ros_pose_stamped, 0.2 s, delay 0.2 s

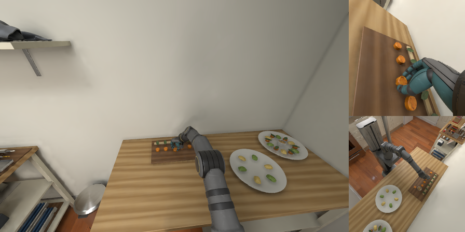R 660 86 28, 0 0 -100, 70 71 0, 25, tips 13 20 104, 18 58 106, 3 58 106. Base. Camera 30 151 688, 85 -8 -52, -9 -100 0
pose: {position: {x: 0.6598, y: 0.0864, z: 0.0284}, orientation: {x: -0.379, y: -0.926, z: 0.000, w: 0.002}}
gripper: {position: 0.0246}
thumb: {thumb_x: 0.0128, thumb_y: 0.0204, thumb_z: 0.1044}
index: {index_x: 0.0176, index_y: 0.0576, index_z: 0.1055}
middle: {middle_x: 0.0033, middle_y: 0.0577, middle_z: 0.1057}
base: {forward: 0.0000, left: 0.0000, turn_left: 0.000}

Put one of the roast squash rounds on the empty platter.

pose: {position: {x: 0.6601, y: 0.0869, z: 0.0228}, orientation: {x: -0.383, y: -0.924, z: -0.001, w: -0.002}}
gripper: {position: 0.0212}
thumb: {thumb_x: 0.0127, thumb_y: 0.0214, thumb_z: 0.1042}
index: {index_x: 0.0176, index_y: 0.0546, index_z: 0.1053}
middle: {middle_x: 0.0033, middle_y: 0.0552, middle_z: 0.1054}
base: {forward: 0.0001, left: 0.0001, turn_left: 0.000}
